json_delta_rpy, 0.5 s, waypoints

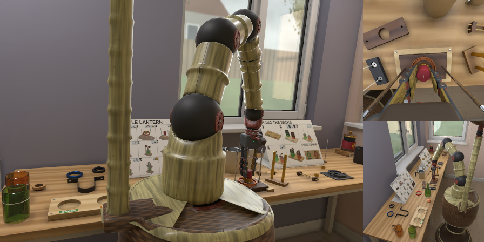R 424 -440 83, 0 0 -100, 5 -100 0, 36. Base. Camera -538 235 486, 93 -32 -16, -32 -95 6

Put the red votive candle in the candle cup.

{"arm": {"position": {"x": -0.1, "y": -0.1, "z": -1.0}, "rotation": {"roll": 0.1, "pitch": 0.1, "yaw": 0.0}, "grip": 0.41}}
